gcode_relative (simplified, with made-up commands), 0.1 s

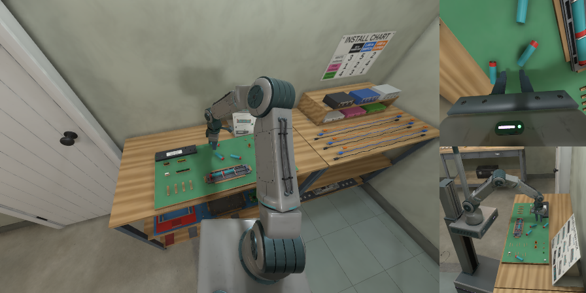R 576 167 77, -1 0 -100, -99 15 1, 28. Base. Camera 2 149 721, 66 -1 -75, -2 -100 0

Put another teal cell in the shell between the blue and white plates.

G91 G1 X13.5 Y0.3 Z-3.6 A0.0 B0.0 C-2.5 S27.8
